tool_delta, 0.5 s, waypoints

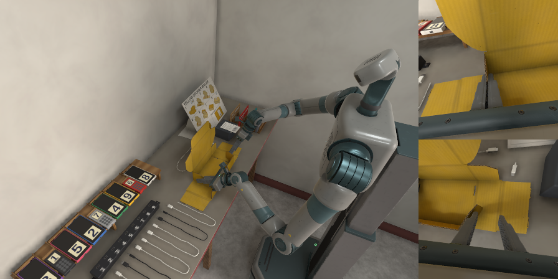R 169 1045 1145, -41 91 -6, 46 26 85, 50. L -30 1070 926, -77 51 40, 46 0 89, 2. Base. Camera 1096, 1 64 77, 100 -2 0

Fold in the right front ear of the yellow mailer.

R497441515500501500501 L497500501499501501498 B500500500
